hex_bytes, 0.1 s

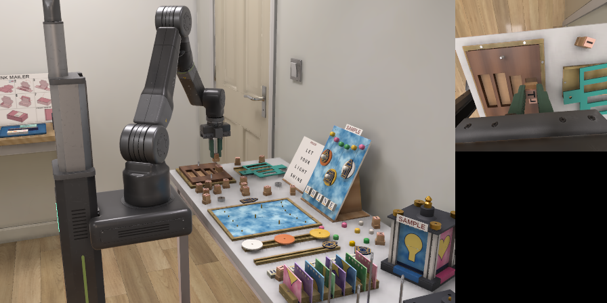R -50 572 1910, 0 100 0, 94 0 34, 19. Base. Camera 653, 0 28 96, 100 1 0

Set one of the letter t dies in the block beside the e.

800800800800800800FFE800800800
